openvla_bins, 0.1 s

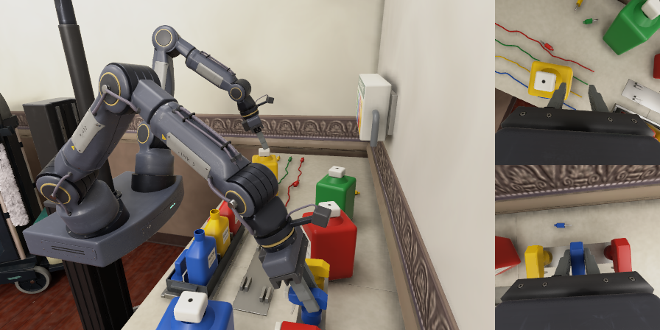R 113 231 530, 48 86 18, -28 35 -89, 25. L 64 -81 1168, 41 84 35, 8 35 -93, 43. Base. Camera 593, -4 -93 -35

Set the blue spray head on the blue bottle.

128 128 128 128 128 128 0 128 128 128 128 128 128 100 128 128 128
